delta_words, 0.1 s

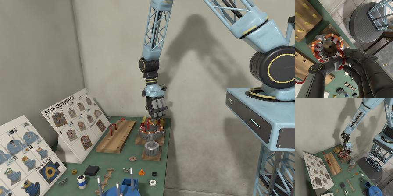R 30 376 866, 9 99 -14, 59 -16 -79, 4, tips 0 -14 175, 30 7 177, 0 13 179, -30 8 177. Base. Camera 1292, -1 30 95, 100 4 0

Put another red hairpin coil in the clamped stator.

R right 1 down 10 cw 1 close 4t500510496i500496498m500490496r500497499 B500500500
